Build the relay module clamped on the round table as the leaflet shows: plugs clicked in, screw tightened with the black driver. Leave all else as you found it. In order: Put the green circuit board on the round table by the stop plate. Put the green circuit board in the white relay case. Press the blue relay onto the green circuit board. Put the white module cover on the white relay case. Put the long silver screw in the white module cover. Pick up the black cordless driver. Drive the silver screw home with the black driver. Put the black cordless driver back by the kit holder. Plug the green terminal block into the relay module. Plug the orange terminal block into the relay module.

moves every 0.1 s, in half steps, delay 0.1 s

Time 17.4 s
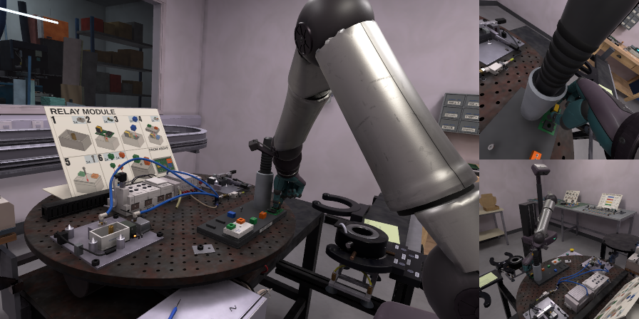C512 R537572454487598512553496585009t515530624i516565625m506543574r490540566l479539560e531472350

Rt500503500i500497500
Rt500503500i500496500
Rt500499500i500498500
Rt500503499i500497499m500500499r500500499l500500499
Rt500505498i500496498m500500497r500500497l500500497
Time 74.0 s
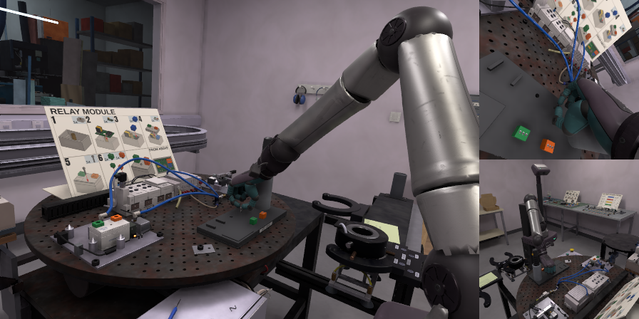C512 R509576445505599513416497554000t518537606i519556608m506543574r490540566l479539560e567470366

Rt500498499i500499499
Rt500501498i500498498m500500498r500500498l500500498
Rt501503498i501497498m500500497r500500497l501500497
Ri501496498m500500497r500500497
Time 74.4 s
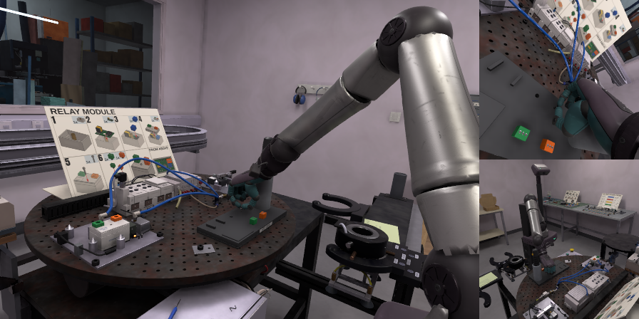C512 R509576445505599513416497554000t517536606i519553608m506543574r490540566l478539560e567470366

Rm500500497r500500497l501501497
Rm500500497r500500497
Rm500500497r500500497l500500498
Rm500500497r500500497l500500498
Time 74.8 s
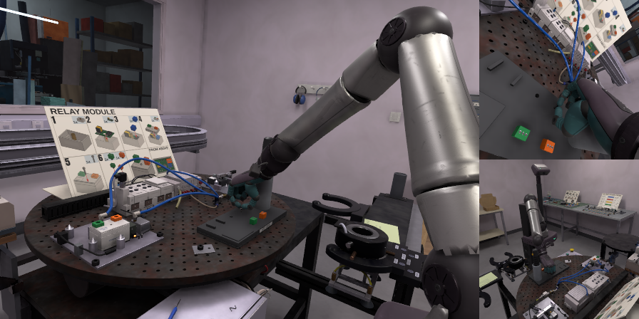C512 R509576445505599513416497554000t518536606i520553608m506544570r490540562l479540556e567470366

hold
R501492497m500500497r500501498l500501498
R501482497
R501472497
R499464498t500504498m500501499r499501499l500501499
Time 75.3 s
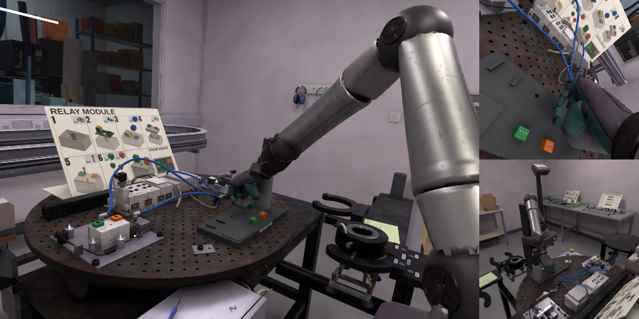C512 R509575445505599513416497554000t518536606i520553608m506544565r490541558l479540553e567470365

R500448500
R499432498
R487418488
R468416472
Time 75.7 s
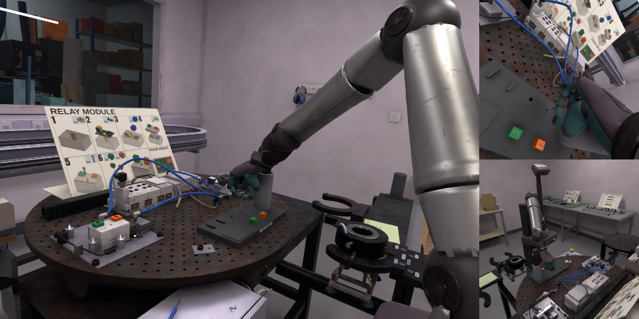C512 R509567445505599513416497554000t518536606i520553608m506544564r490542558l478541552e566467361

R441438452
R418464435
R403486424
R397494421
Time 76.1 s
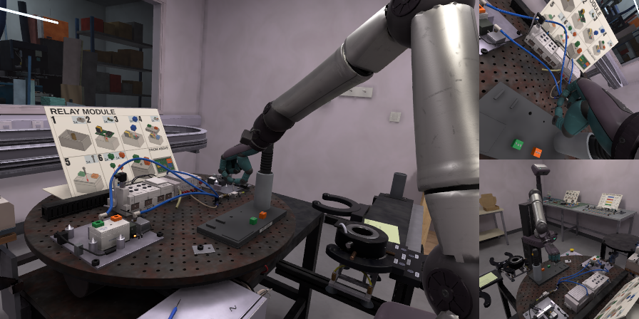C512 R500556438505599513416496554000t518536606i520553608m506545564r490542558l478541552e561462352

R397496419
R397496419
R397496419
R397496421
